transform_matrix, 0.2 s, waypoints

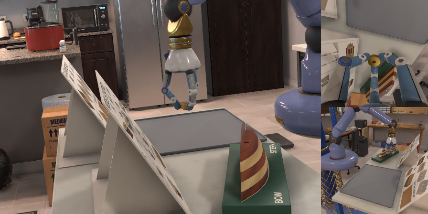R 533 160 151, 0 0 -100, -96 28 0, 24, tips 0 -21 146, 16 9 146, -18 10 146. Base. Camera 780 1428 441, -14 -97 -22, -98 16 -9
matrix: -0.282 -0.959 -0.004 0.533 -0.959 0.282 -0.004 0.160 0.005 0.002 -1.000 0.151; gripper: 0.024; thumb: 0.000 -0.021 0.146; index: 0.016 0.009 0.146; middle: -0.018 0.010 0.146
base: 0.000 0.000 0.000

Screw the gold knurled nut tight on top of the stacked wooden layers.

matrix: 0.029 -1.000 -0.005 0.510 -1.000 -0.029 -0.001 0.211 0.001 0.005 -1.000 0.171; gripper: 0.009; thumb: 0.000 -0.008 0.141; index: 0.001 0.000 0.138; middle: -0.003 0.000 0.138
